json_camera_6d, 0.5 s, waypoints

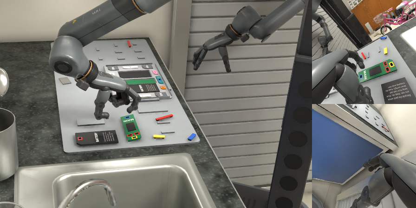R 205 -134 1900, -5 88 48, -99 -12 11, 96, tips 17 -13 122, 29 106 123, 6 107 125, -18 107 121. L -101 28 1371, 8 86 50, -88 30 -36, 29, tips 17 -15 108, 27 -78 109, 6 -44 75, -13 -40 67. Camera 1546, 5 -88 -48
{"right": {"position": [0.205, -0.134, 1.900], "rotation": [-0.155, 0.469, -0.870, -0.987, -0.116, 0.113], "gripper": 0.096, "thumb": [0.017, -0.013, 0.122], "index": [0.029, 0.106, 0.123], "middle": [0.006, 0.107, 0.125], "ring": [-0.018, 0.107, 0.121]}, "left": {"position": [-0.101, 0.028, 1.371], "rotation": [0.459, 0.413, -0.786, -0.884, 0.296, -0.361], "gripper": 0.029, "thumb": [0.017, -0.015, 0.108], "index": [0.027, -0.078, 0.109], "middle": [0.006, -0.044, 0.075], "ring": [-0.013, -0.040, 0.067]}}

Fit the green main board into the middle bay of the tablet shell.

{"right": {"position": [0.205, -0.134, 1.900], "rotation": [-0.155, 0.469, -0.869, -0.987, -0.117, 0.113], "gripper": 0.096, "thumb": [0.017, -0.013, 0.122], "index": [0.029, 0.106, 0.124], "middle": [0.006, 0.107, 0.125], "ring": [-0.018, 0.107, 0.121]}, "left": {"position": [-0.069, 0.040, 1.382], "rotation": [0.359, 0.437, -0.825, -0.925, 0.283, -0.253], "gripper": 0.030, "thumb": [0.018, -0.015, 0.108], "index": [0.027, -0.077, 0.109], "middle": [0.006, -0.044, 0.074], "ring": [-0.013, -0.040, 0.067]}}
